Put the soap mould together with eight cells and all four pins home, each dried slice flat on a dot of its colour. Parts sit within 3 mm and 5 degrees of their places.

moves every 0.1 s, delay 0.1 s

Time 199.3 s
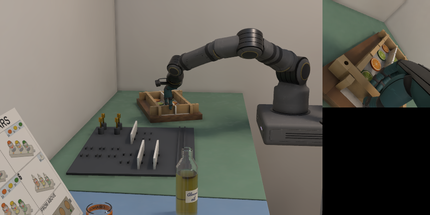C514 R509611707504600503480498598024t513520605i519557605m503557605e575539637

Ri499501500
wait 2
R500493501
R500487501
R500483501
R500484501
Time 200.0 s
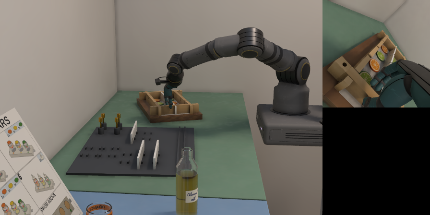C514 R509608707504600503480498598024t513521604i518558605m503558605e576537637

R500489501
Re501500498
hold
hold
hold
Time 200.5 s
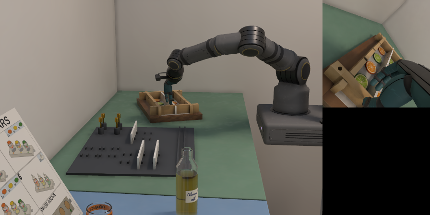C514 R509605707504600503480498598024t513521604i518558605m503558605e576537637

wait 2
Rt500497501i499504501m501497498
Rt500487502i498515502m501486488
Rt500477501i496525500m501480474
Rt500473498i496525497m501483467
Rt500480496i497517496m501494473
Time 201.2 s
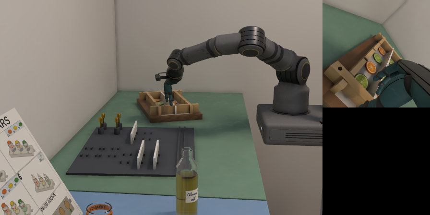C514 R509605707504600503480498598047t513501606i514582606m504538580e576537637

Rt500489497
Rm501499494
Rm500499496
hold
R499497499
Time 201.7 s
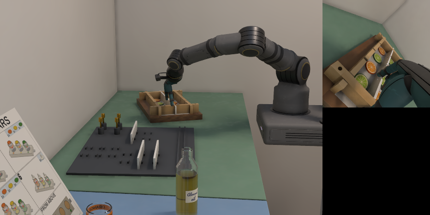C514 R509605707504600503480498598060t512490603i513587604m505536564e576537637

R496489494m500500499
R491481485500499500500t500508501i499496501
R484478473500497500500t500512498i499491498
R480480465499492500500t500515491i500488492
R481486466499486500500t500513487i500490489
